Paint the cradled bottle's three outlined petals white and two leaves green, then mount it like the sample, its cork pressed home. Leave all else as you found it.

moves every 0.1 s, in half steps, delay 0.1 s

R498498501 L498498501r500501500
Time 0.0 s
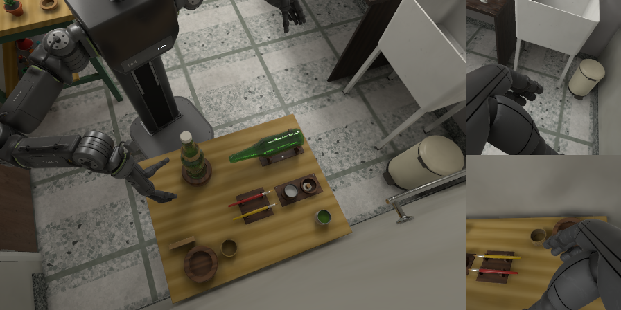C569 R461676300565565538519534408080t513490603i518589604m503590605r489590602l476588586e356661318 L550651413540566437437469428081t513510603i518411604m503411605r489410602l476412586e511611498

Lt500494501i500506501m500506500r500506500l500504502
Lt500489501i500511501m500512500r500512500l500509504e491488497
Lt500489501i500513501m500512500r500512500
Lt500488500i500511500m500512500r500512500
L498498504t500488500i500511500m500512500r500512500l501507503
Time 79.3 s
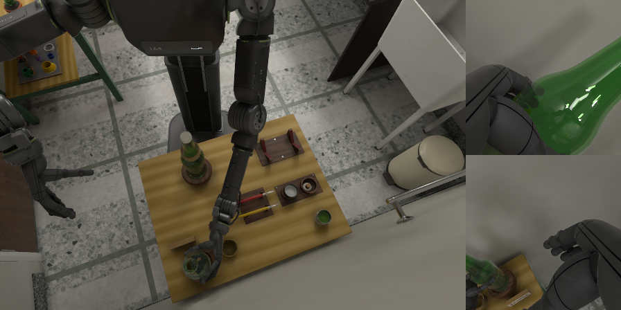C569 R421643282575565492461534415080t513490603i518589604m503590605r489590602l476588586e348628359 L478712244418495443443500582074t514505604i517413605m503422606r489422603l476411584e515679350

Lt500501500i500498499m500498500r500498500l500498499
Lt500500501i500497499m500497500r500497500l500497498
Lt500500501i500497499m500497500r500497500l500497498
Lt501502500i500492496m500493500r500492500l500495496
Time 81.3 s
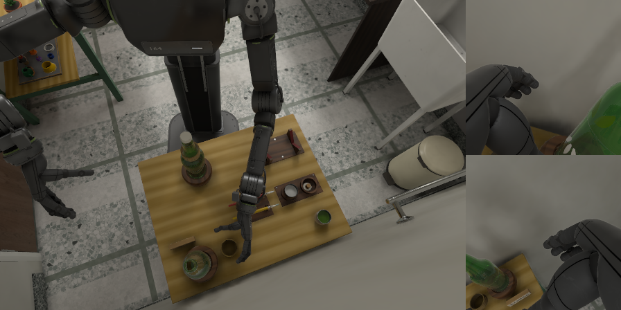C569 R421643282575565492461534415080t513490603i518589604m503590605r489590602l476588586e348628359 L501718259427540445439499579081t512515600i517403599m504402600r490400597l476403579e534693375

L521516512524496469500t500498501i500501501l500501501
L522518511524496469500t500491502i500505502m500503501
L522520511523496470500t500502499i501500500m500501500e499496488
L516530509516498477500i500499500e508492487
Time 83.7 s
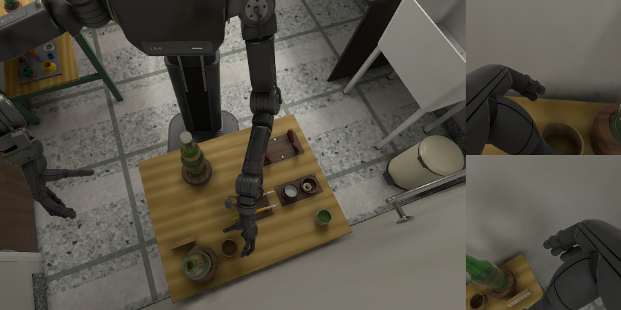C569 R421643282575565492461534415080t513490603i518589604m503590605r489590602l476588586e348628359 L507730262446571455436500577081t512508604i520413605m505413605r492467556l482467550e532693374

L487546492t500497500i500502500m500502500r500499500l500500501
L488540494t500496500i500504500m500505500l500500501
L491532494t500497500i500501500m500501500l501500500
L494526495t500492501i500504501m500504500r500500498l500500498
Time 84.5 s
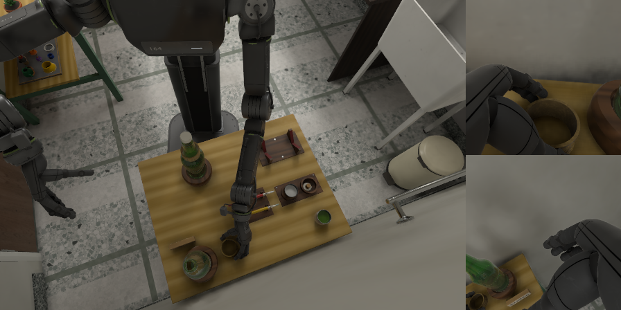C569 R421643282575565492461534415080t513490603i518589604m503590605r489590602l476588586e348628359 L503742259446571455436500577067t513498605i520420606m505419605r492466555l482467549e525691368

Lt500493500i500503500m500505500r500500499l500500499
Lt500497500r500500501l501500500
Lt500498500m500505500r500500501
Lt500498500i500503500m500505500r500500501l500500501
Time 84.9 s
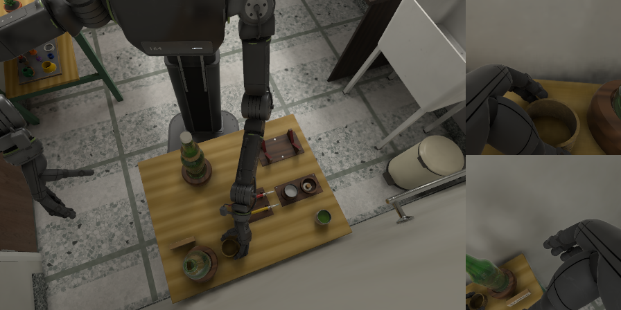C569 R421643282575565492461534415080t513490603i518589604m503590605r489590602l476588586e348628359 L503742259446571455436500577059t513494605i520423606m505424605r492466555l482467549e525691368

Li500503500m500505500
Lt500501500i500503500m500501500
Lt500503500i500503500m500499500
Li500503500
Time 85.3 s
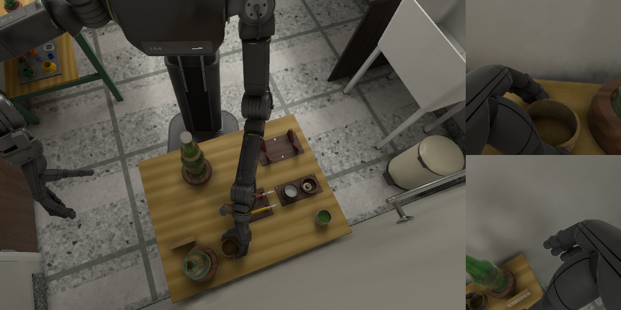C569 R421643282575565492461534415080t513490603i518589604m503590605r489590602l476588586e348628359 L503742259446571455436500577056t513495605i520426606m505427605r492466556l482467550e525691368

Li500504500
Lt500502500
Li500504500
Lt500498500i500500499m500502500
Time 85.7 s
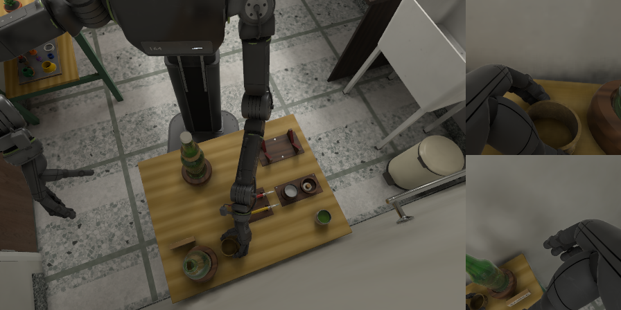C569 R421643282575565492461534415080t513490603i518589604m503590605r489590602l476588586e348628359 L503742259446571455436500577058t512498605i520429606m505426605r492466556l482467550e525691368

Lt500491500i500502499m500505499r500500498l500500498
Lt501485500i500505500m500507499l501500498
Li499507500m500506499r500500497
Lt501486499i499510499m500508499l501499498
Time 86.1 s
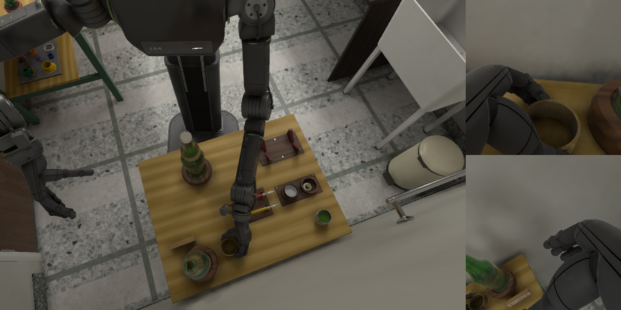C569 R421643282575565492461534415080t513490603i518589604m503590605r489590602l476588586e348628359 L503742259446571455436500577054t512496605i520429605m505429605r492466555l482467549e525691368

Li499510499r500500498
Lr500500498l500500498
Lt501485499r500500498l500500498
Lm500506499r500500498
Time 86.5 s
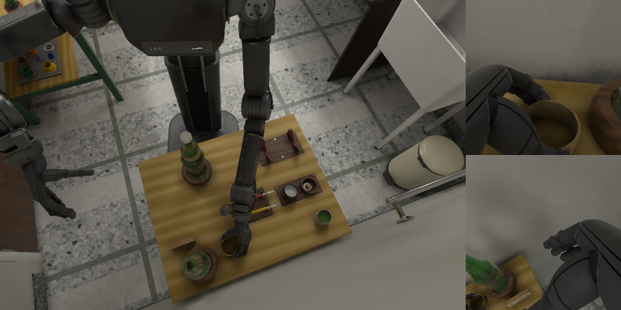C569 R421643282575565492461534415080t513490603i518589604m503590605r489590602l476588586e348628359 L503742259446571455436500577053t513496605i520431605m505430605r492466552l482466547e525691368

hold
L501494502r500500498l500500498
L501478502
L501458502501502502500
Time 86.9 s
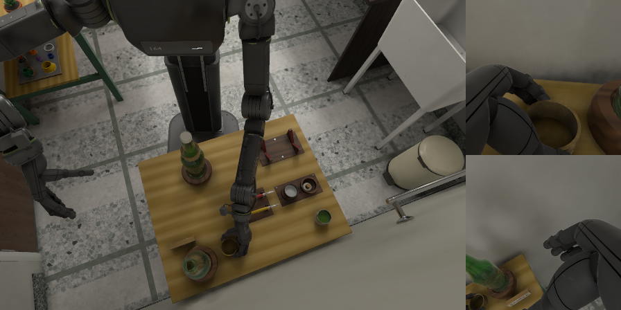C569 R421643282575565492461534415080t513490603i518589604m503590605r489590602l476588586e348628359 L503742259446571455436500577053t513496604i520431605m505430605r492466550l482466545e525691368

L501432502t500485500r500499498l500499499
L498410501501506502500e538494503
L496392498498512501500e547488494
L492382496498518501500e554478482
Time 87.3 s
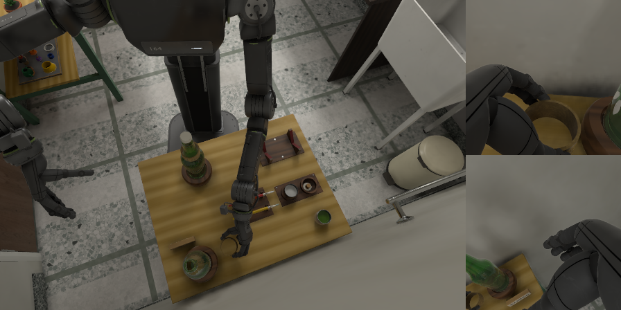C569 R421643282575565492461534415080t513490603i518589604m503590605r489590602l476588586e348628359 L503732259445571456437500578053t512496605i520431605m505430605r492466548l482466543e529692370

L490376492500522500500e553470471
L489372491500526500500t501485499r499499499l500499499
L487372492500526500500
L487372492501526502500
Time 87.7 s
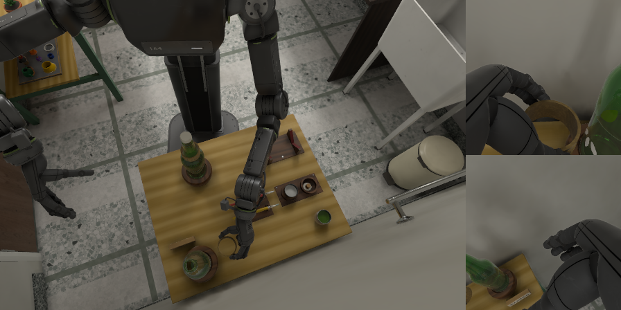C569 R421643282575565492461534415080t513490603i518589604m503590605r489590602l476588586e348628359 L501711258441571462446500584053t512496605i520431605m505430605r492465547l482465543e538687366

L487370492501526502500
L489370491500528500500
L487370492498528501500
L489372491498526501500
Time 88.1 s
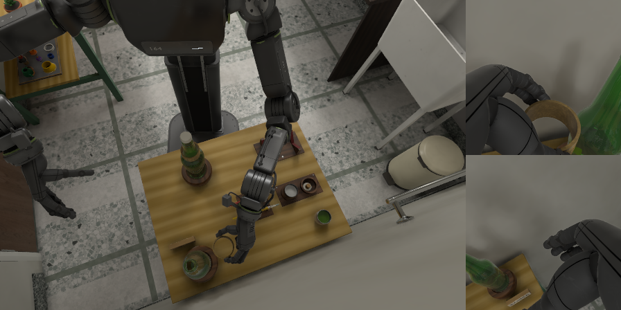C569 R421643282575565492461534415080t513490603i518589604m503590605r489590602l476588586e348628359 L498689256435571472460499592053t512496604i520431605m505430605r491465547l481465542e544679358

L487372492498526501500
L483374490500524500500
L464392479500522500500
L440416466501518502500
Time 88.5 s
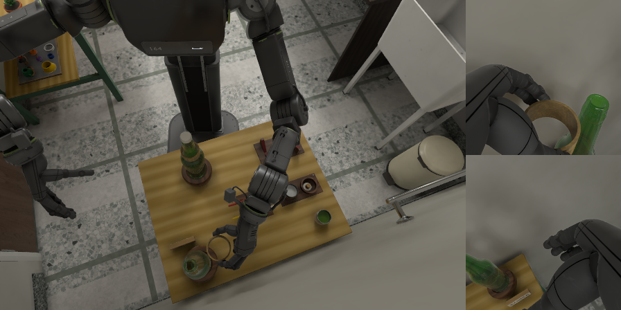C569 R421643282575565492461534415080t513490603i518589604m503590605r489590602l476588586e348628359 L496669255432571481474500596053t512496604i520431605m505430605r491465547l481465542e545669349

L420454458
L416486456
L438518470
L468532486497500499500
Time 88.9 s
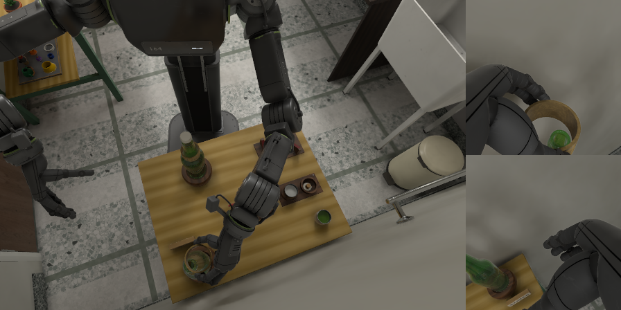C569 R421643282575565492461534415080t513490603i518589604m503590605r489590602l476588586e348628359 L484656248430570489484499599053t512496604i520431605m505430605r491465547l481465542e536659339

L492530498
hold
hold
Lt502485500r500499500
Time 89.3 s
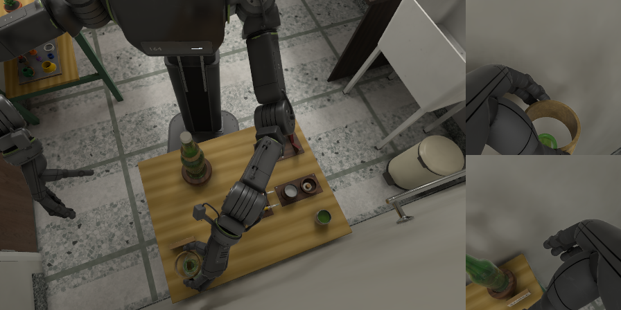C569 R421643282575565492461534415080t513490603i518589604m503590605r489590602l476588586e347628359 L479660245430571489484500599053t512496604i520431605m505430605r491465547l481465542e533660338

hold
L501502502
L503516501
L503532501e502506503
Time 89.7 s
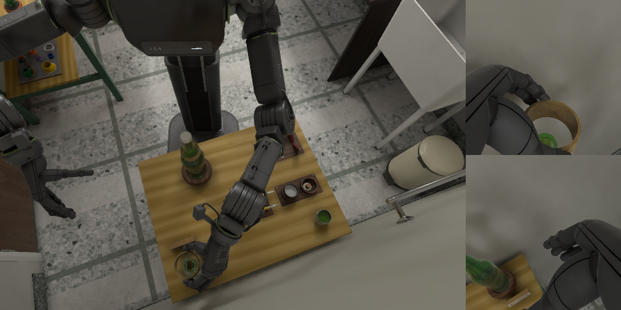C569 R421643282575565492461534415080t513490603i518589604m503590605r489590602l476588586e348628359 L479661245430571488484500599053t513496605i520431605m505430605r491464547l481465542e533660338

L503554501
L503566501500498500500
L501578502
L499582503
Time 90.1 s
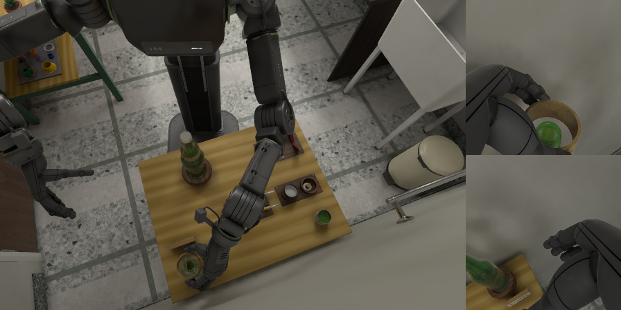C569 R421643282575565492461534415080t513490603i518589604m503590605r489590602l476588586e347628359 L479669245430571488484500599053t513496605i520431605m505430605r491464547l481465542e533663340

L501582502
L502574503
L502562503
L502546503
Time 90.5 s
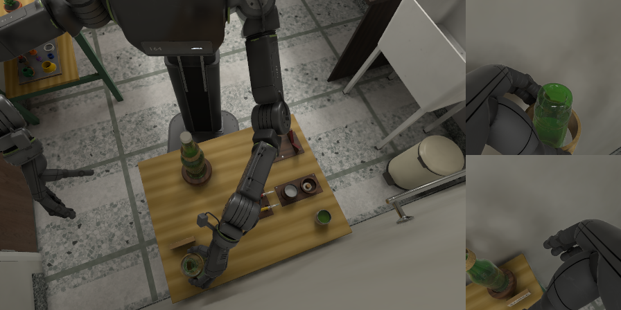C569 R421643282575565492461534415080t513490603i518589604m503590605r489590602l476588586e348628359 L479682245430571488483500599053t513496605i520431605m505430605r491464547l481465542e531668343

L502536503
L502530503
L502518503
hold
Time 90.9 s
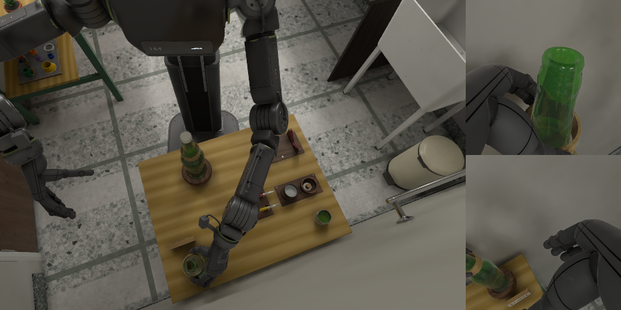C569 R421643282575565492461534415080t513490603i518589604m503590605r489590602l476588586e348628359 L479691245430571488483500599053t513496605i520431605m505430605r491464547l481465542e530670344

hold
hold
Lt500485499i500508500
hold
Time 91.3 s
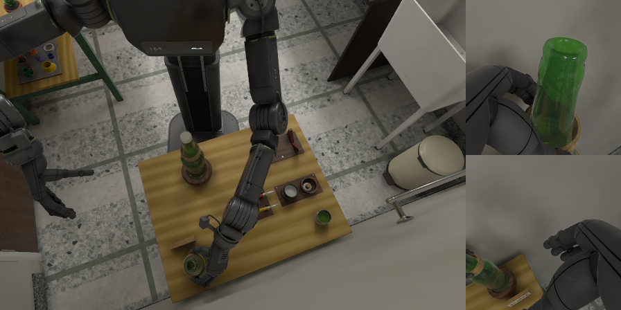C569 R421643282575565492461534415080t513490603i518589604m503590605r489590602l476588586e348628359 L479692245430571488483500599053t513496605i520431605m505430605r491464547l481465542e530671345

hold
hold
L502496503t500492500i499504500m500503500
Lt501500500i499500500m500501500
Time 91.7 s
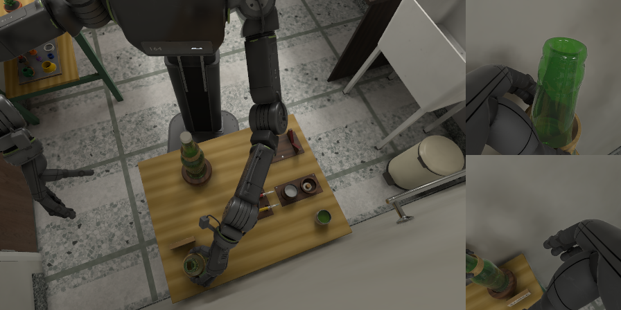C569 R421643282575565492461534415080t513490603i518589604m503590605r489590602l476588586e348628359 L479692245430571488483500599053t513496604i520431605m505430605r491464547l481465542e530671345

Lt500501500i500499500m500499500
Lt500501500i500498500m500498500
Lt500502500i500498500m500497500
Lt500502500i500497500m500497500
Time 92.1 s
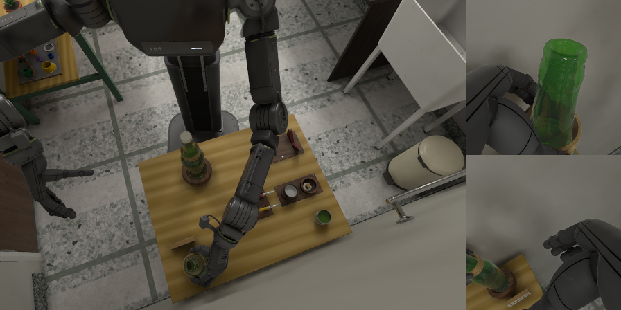C569 R421643282575565492461534415080t513490603i518589604m503590605r489590602l476588586e348628359 L479692245430571488483500599057t513498604i520429606m505429605r491464547l481465542e530671345

Lt500508500i500489500m500490500r500501503l500501503
L505496504t500508500i500488500m500489500l500501502
L519492506t500505500r500502506l500501504
L541486510l501502503
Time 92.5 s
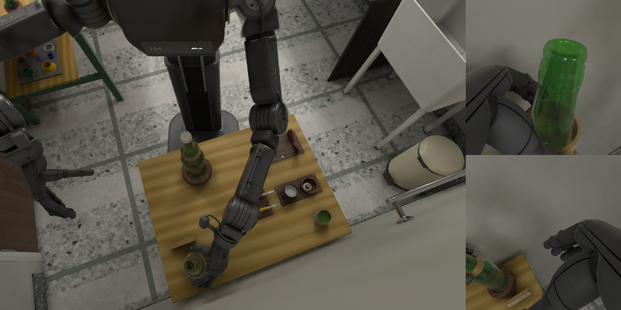C569 R421643282575565492461534415080t513490603i518589604m503590605r489590602l476588586e348628359 L480692245430571488483500599073t513505604i520419606m505420605r491465549l481465544e530671345

L563480514t500499500r500500503l501502503
L580480520t500498500i500501500m500501500r500500503l501501504
L590488532502496499500t500495501i500502500m500503500
L596502548502492496500t500498500
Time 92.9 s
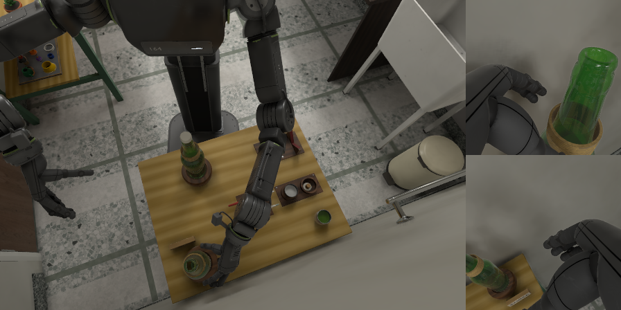C569 R421643282575565492461534415080t513490603i518589604m503590605r489590602l476588586e347628359 L489689247430571488483500598077t513505604i520416606m505416605r491466553l482467548e537671347

L600518564503488493500t500498500m500501500
L599530577504486492500t500493501i500503501m500503501r500500499l500500499
L598538583506484491500t500497500i500504500m500503500r500500501l501500500e577522583
L598542585506482491500i500501500m500502500r501500500l500500499
